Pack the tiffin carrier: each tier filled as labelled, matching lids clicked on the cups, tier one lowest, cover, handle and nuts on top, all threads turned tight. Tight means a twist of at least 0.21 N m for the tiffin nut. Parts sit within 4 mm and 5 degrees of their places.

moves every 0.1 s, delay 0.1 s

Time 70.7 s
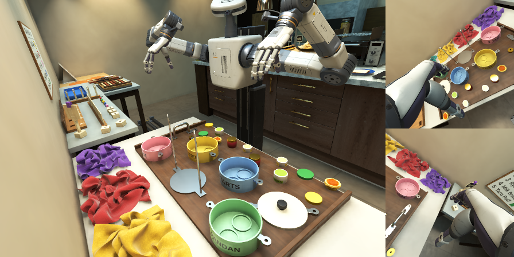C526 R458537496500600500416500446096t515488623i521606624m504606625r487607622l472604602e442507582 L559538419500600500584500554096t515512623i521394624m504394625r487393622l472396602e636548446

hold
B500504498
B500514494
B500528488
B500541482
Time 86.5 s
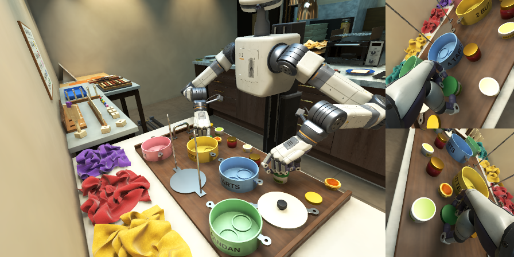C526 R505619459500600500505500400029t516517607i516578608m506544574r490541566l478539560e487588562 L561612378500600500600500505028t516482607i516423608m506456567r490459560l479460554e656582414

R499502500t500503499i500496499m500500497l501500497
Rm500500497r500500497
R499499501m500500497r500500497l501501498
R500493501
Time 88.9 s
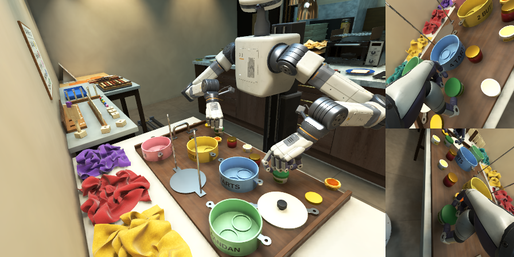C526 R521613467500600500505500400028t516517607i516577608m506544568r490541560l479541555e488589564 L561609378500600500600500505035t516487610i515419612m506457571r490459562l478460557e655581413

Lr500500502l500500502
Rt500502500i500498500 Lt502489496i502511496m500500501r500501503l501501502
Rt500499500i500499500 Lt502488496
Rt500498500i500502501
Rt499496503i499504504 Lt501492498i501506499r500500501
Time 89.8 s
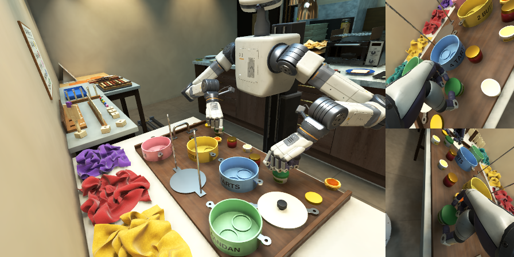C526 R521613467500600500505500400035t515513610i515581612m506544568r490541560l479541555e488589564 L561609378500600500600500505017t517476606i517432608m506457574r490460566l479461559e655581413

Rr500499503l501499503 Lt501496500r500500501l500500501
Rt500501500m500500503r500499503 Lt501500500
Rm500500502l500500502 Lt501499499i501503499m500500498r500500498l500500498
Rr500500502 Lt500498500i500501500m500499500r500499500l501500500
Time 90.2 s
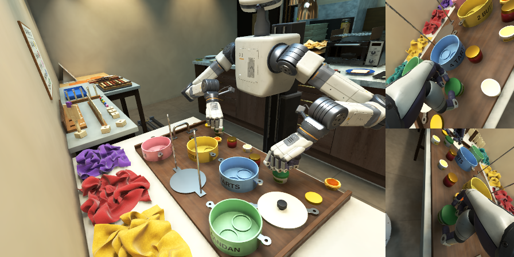C526 R521613467500600500505500400035t515513611i515581611m506544573r490540565l479539559e488589564 L561609378500600500600500505014t517474606i517434608m506457574r490460566l479461559e655581413

Rl500500501 Lt500498499i500502499m500500499r500500499l500500499
Lt500500501i500499500m500500501r500500501l500500501
R500496500 L500503500t500499500
R501489500 L499508500500499501500
R501486500 L499513500
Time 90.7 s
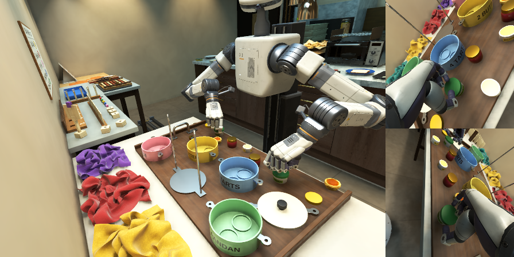C526 R521612467500600500505500400034t515513610i515581611m506544574r490540566l479539559e488589564 L561610378500600500600500505011t517472606i518434607m506457574r490460566l478461559e655581413

L500516500
L501515500i499500501
Lt500501502
L501510499t501500502
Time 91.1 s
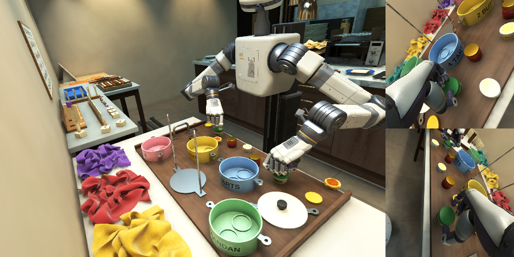C526 R521608468500600500505500400034t515513610i515581611m506544574r490540566l479539559e487587562 L561612378498600499600502506010t517470604i518434606m506457574r490460566l478461560e656582414

L501505499t501499501i500501501m500500497r500500497l501499498
L501502499
Lt501499501m500500497r500500497l501500497
Lm500500497r500500497l500500498
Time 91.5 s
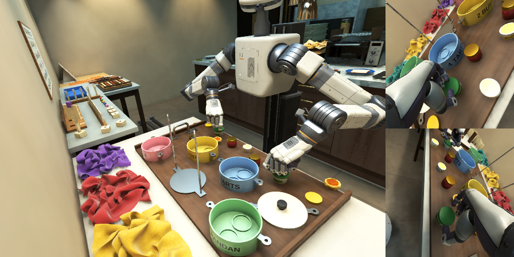C526 R521609467500600500505500400034t515513610i515581611m506544574r490540566l479539559e487587563 L561612378499600500600501505009t517470605i518435606m506457571r490460563l479460558e656582414

hold
Lm500500497r500499498l500499498
hold
Lt500500501m500499500
R500500499 Lt500501501i500500501m500500501r500500501l500500501
Lm500500502l500501501
Lm500500502r500500502l500501502
R500501499 Lm500500502
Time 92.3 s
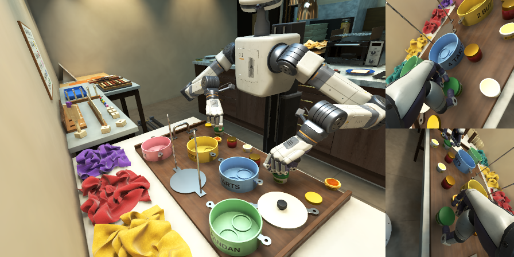C526 R521609467500600500505500400034t515513610i515581611m506544574r490540566l479539559e487587562 L561612378499600500600501506009t517469605i518435606m506456570r490459562l478460556e656582414

hold
Lm500500501r500500501
Rt501505496i501494496 L501501499t500502501m500500501
Rt502511496i502488496 L503495495500501499500t500505502i499496502m500500502r500500502l501500501
L507490488500503499500t498511504i498490503m500500502l500500502
Rt502510498i501494499 L516489474500506500500t498514502i498486502m500500503r500500502
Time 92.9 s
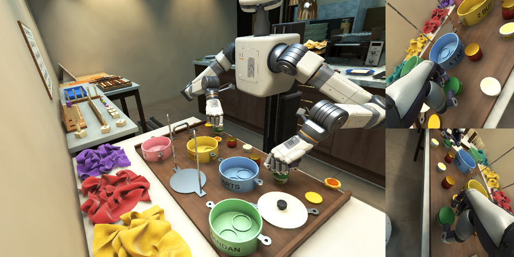C526 R521609467500600500505500400024t516520607i516573608m506544574r490540566l479539559e487587562 L562610377500600500600500505013t517472607i517433608m506456572r490459564l479461558e656582414

Rt501507499i501495500 L523494462500508500500t498512501
Rt499497500i500499500 L528499455500510500500r500500501l500500501
Rt499495500i500497499m500500498r500501498l500500498 L526502456500511500500t500503500
Rt500499500i500498500m500500501r500501500l501500500 L520507466500508500500
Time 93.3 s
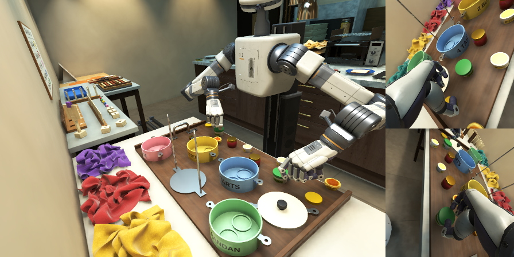C526 R521609467500600500505500400016t517525606i517568608m506544574r490540566l479539559e487587562 L571608363499600500600501493032t515486608i516421609m506456574r490459565l478461559e655579411

Rm500500501 L513510478
Rt501504500m500500501r500500501l500500501 L507509490
Rt500501500i500499500
R500505500t500502499i500497499m500500498r500500498l500500499 L500501500
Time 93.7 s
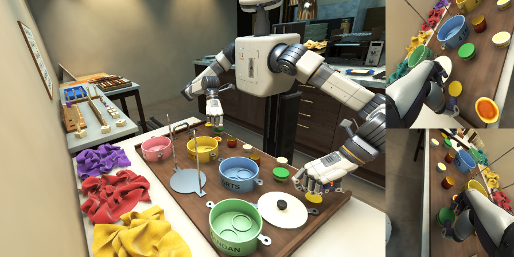C526 R521609467500600500505500400014t517526606i517566608m506543574r490541566l479539559e487587562 L576611355499600500599501488033t515486608i516421609m506456574r490459566l478461560e653578408

R500511500t500501500i500499500m500500499r500499500l501500500
R500516500t500502499i500497499m500500498r500500498l500500498
R500516500t500501500i500499500m500500501r500500501l500500501
R500515501500500500500t500501501i499502502
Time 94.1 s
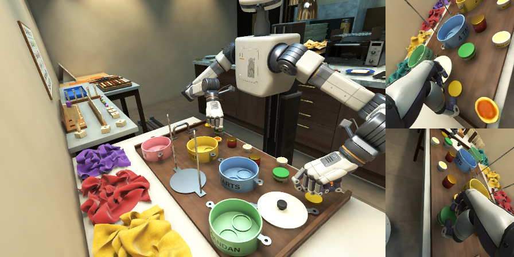C526 R521611466500600499505499400011t517528605i518564606m506543573r490540565l479539558e488589563 L576611355499600500599501488033t515486608i516421609m506456574r490459566l478461560e653578408

Ri500501502l500500501
R500508501t501501501i500499501m500500498r500500498l500500498
R500503501t501500502m500500497r500500497
R500502501m500500497l501500497
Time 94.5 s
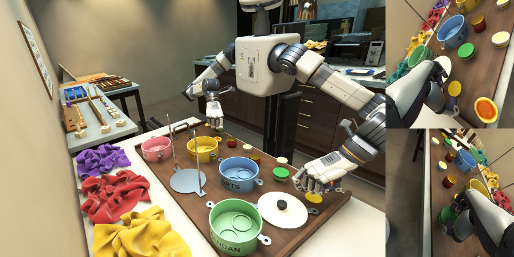C526 R521612467500600499505499400009t517529604i518564606m506543573r490540565l479539558e488589564 L576611355500600500599500488033t515486608i516421609m506456574r490459566l478461560e653578408

R500502501m500500497r500500497l501501497
hold
Rt500500501i500500501m500501498r499501498
hold
Rr500500501l500500501
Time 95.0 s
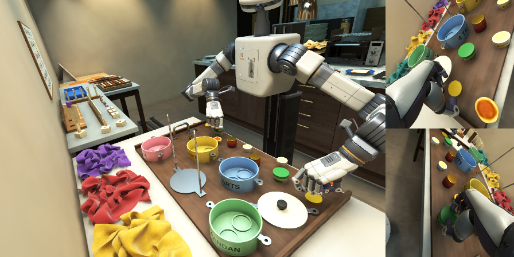C526 R521611467500600499505499400009t517530605i518564606m506544569r490541561l479540555e488589564 L576611355500600500599500488033t515486608i516421609m506456574r490459566l478461560e653578408

R500502501t500499501m500500501r500500501 L500502500t500499500
R499496504501498500500t500496502i499504502m500499502r500500502l500500502 L500509500
R497491507501495500500t498488505i498511503m500499504r500500502l500499502 L500516500e501501502
R496490510500486500500t499485504i498515503m500500505r500499503l500499503 L500519500
R496494511499477500500t498488501r500499503 L500517500
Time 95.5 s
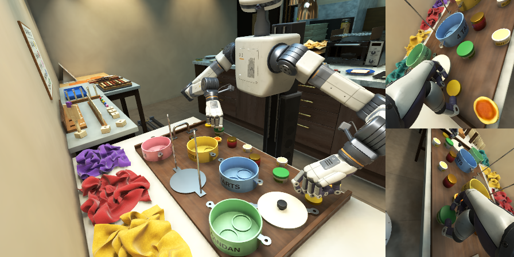C526 R520610468500600500508500400015t517526608i517568608m506543570r490541563l479540557e487587564 L576614355500600500599500488032t516485608i516421609m506456574r490459566l478461560e653579408

R495498514500472500500r500500502 L500511500
R494499516500471500500
R493499517500471500500t500499500r500500501
R493499517500471499500
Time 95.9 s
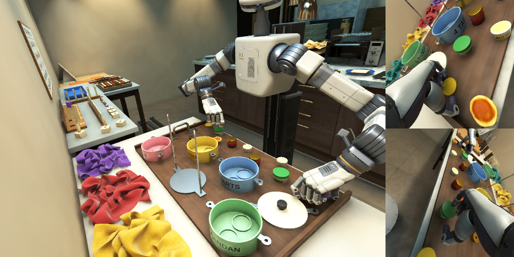C526 R519608473500600500541500409032t515514609i516579610m506544574r490540565l478539559e484582570 L576619355500600500599500488032t515485608i516421609m506456574r490459566l478461560e653580409

R494500517500470499500 Lt500501500
R494500518500471500500
R494500518500471500500
R493499517500470500500 L500501500
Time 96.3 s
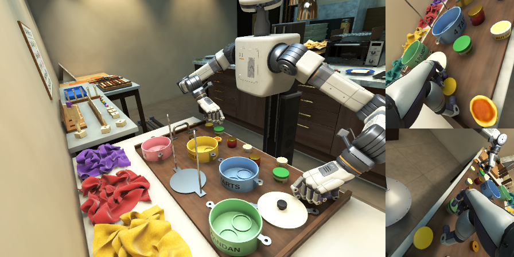C526 R516608480500600499572499431033t515514609i516579610m506544574r490540566l478539559e482578573 L576619355500600500599500488032t515486608i516421609m506456574r490459566l478461560e653580409

R494500515501470500500
R495500513500470500500
R496501512500471500500
R496501510500472500500
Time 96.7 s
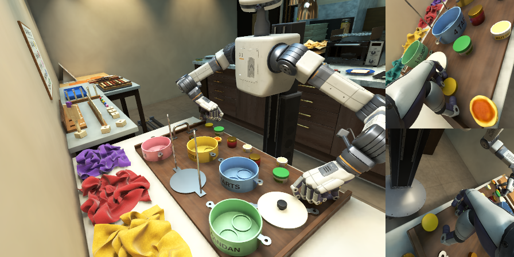C526 R513608486500600499594500465033t515514609i516579610m506544574r490540566l478539559e480575570 L576619355500600500599500488032t515486608i516421609m506456574r490459566l478461560e653580409

R497501509501474501500
R497502508501477501500
R496507512501486500500
R495511514500494500500
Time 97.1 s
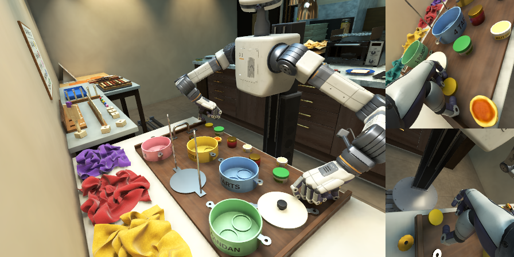C526 R512608490500600500600500500033t515514609i516579610m506544574r490540566l478539559e479574565 L576619355500600500599500488032t515486608i516421609m506456574r490459566l478461560e653580409

R496509512 Li499500500
R498504505500500500500 Lt500499500
R500501500
hold
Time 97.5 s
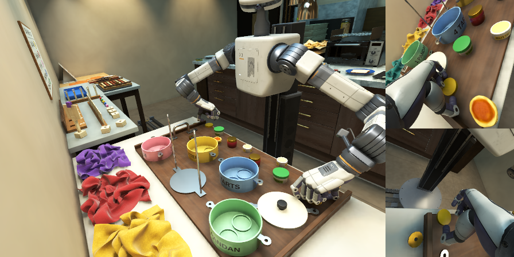C526 R510611494500600500600500505033t515514609i516579610m506544574r490540566l478539559e480575568 L576619355500600500599500488032t515486608i515421609m506456574r490459566l478461560e653580409

hold
R500508500t500501499i500500499 Lt501495498i501505498
R500516499 L500502500i501505499
R500520499 L500503500
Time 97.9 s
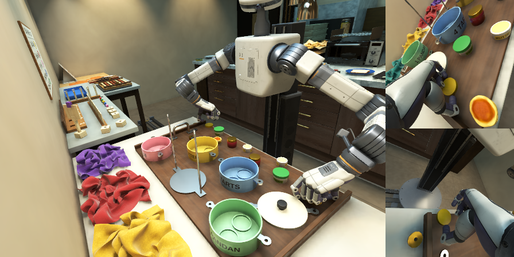C526 R511612494500600500600500505033t515514609i516579610m506544574r490540566l478539559e480575568 L576619355500600500599500488030t516484608i516421609m506456574r490459566l478461560e653580409

R500518500 Lt501496500i501505500
R500511500 L500502500t500499500i500502500m500500499
Lt500498500m500500497r500500498l501500498
Li500503499r500500497
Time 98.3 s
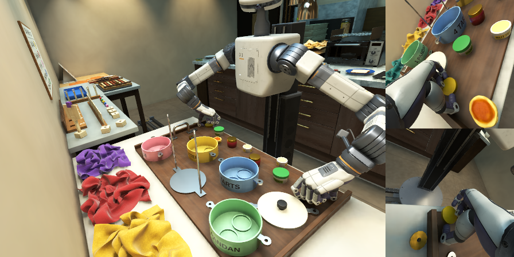C526 R511619494500600500600500505032t515515608i516579609m506544574r490540566l478539559e481578569 L576619355499600500599501488025t517481607i517426608m506456574r490459566l478461560e653580409

Rt500499501 L500501499t500497499m500500497l501500497
L500498499m500500497r500500497
L500493500m500500497l500500498
L500483502
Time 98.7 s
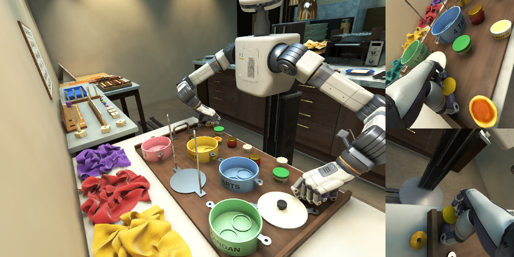C526 R511619494500600500600500505032t516515608i516579609m506544574r490540566l478539559e481578569 L576619355500600500599500488024t516480606i516426607m506456570r491459563l479461557e653580409

L499475506500501500500t500498500m500500498r499499498l500499498
L498469516500503499500
L497469529500506499500
L495477543500510500500
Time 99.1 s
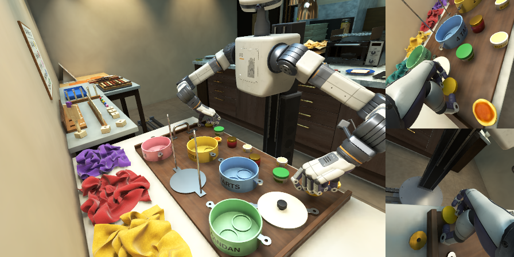C526 R511619494500600500600500505032t516515608i516579609m506544574r490540566l478539559e481578569 L576611358500600500599500487024t516480606i516426607m506456568r490459560l479460555e654578409

Rt499499500 L494489552501513500500e510502512
L493497557501515500500e510502513
L494500557501515500500
L494502554501515500500
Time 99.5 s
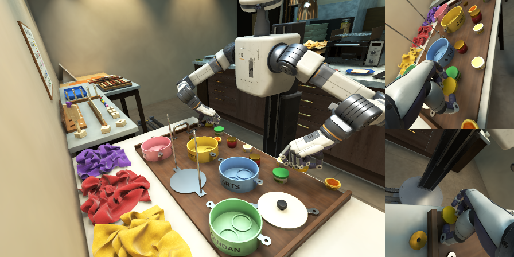C526 R511619494500600500600500505032t515515608i516579609m506544574r490540566l478539559e481578569 L573605376500600500596500471024t516480607i516426607m506456568r490459560l479459554e657578413

Rt500499501 L495504548501514500500
L495509536500509500500
L497513523
L498511512
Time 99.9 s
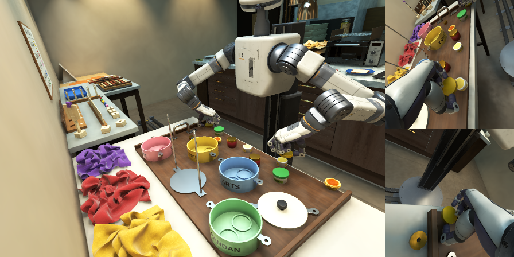C526 R511619494500600500600500505032t515514608i516579609m506544574r490540566l478539559e481578569 L570606395500600500589500455024t516480607i516426607m506456568r490459560l479459554e659580417

hold
hold
L500500499
hold
L500504500
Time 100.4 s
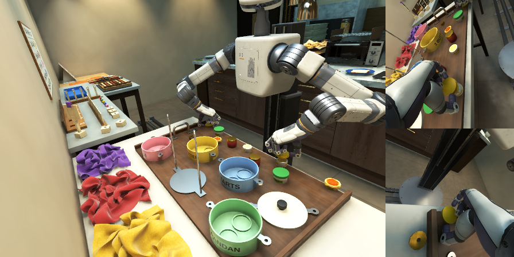C526 R511619494500600500600500505032t515514608i516579609m506544574r490540566l478539559e481578569 L570609398500600500589500454024t516480607i516426607m506456568r490459560l479459554e660581419

L501510500
L501515500
Rt500499500 L501515500
L500510500
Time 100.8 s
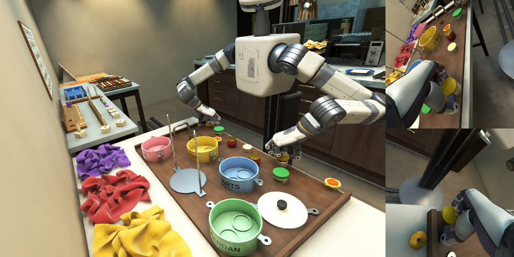C526 R511619494500600500600500505032t515514608i516579609m506544574r490540566l478539559e481578569 L570612398500600500589500455024t516480607i516426607m506456568r490459560l479459554e660582420

L500505500
hold
hold
hold
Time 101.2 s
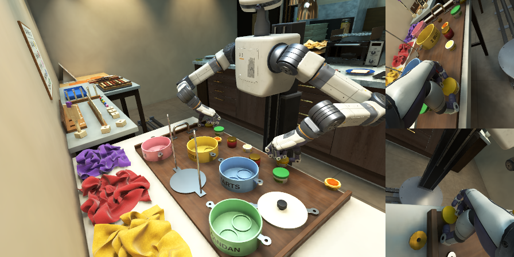C526 R511619494500600500600500505032t515514608i516579609m506544574r490540566l478539559e481578569 L570615398500600500589500455025t516481607i516426607m506456568r490459560l479459554e661582421

Lt500499500i500501500
Lt500499500i500501500
Lt499502500i500498500
Lt499503501i500497500
hold
Rt500500501 Lt500501500m500500501r500500501l500500501
Lt501501500m500500503r500500502l500501502
Lm500500505l500501504
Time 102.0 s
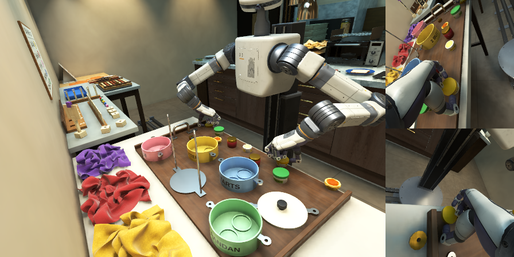C526 R511619494500600500600500505032t515514608i516579609m506544574r490540566l478539559e481578569 L570615398500600500589500455029t515483607i516423607m506456568r490459560l479459554e661582421

L499496499m500500505r500500502l501502503
L499489499r500500502l501501503
L498487499m500500502r500500502
L499491499r500500502
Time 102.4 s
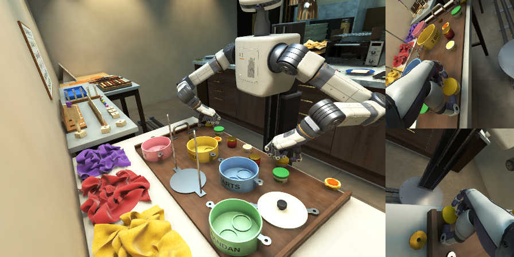C526 R511619494500600500600500505032t515515608i516579609m506544574r490540566l478539559e481578569 L570613398500600500589500455029t516484607i516423607m506456573r490459563l479461558e660582421

L499497499501500500500r500500502
L500500500
Lr500501501
Lt500494499i500506500r500501501
